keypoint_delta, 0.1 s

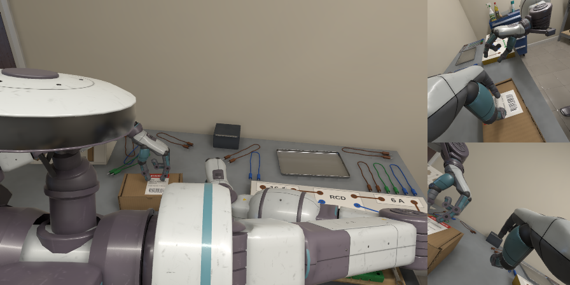R 13 723 939, -4 71 70, -3 -70 71, 30, tips 21 23 153, 22 93 155, 9 55 93. L -191 746 965, -1 97 -24, -100 -3 -8, 16, tips 21 -33 153, 23 -84 155, 9 -54 93. Base. Camera 1711, 1 53 85, 100 -3 0

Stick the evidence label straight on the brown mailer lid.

R500501500500503497500497504t500500500i500500500m500500500 L500502478497502507506502507t500500500i500499500m500500500 B500500500
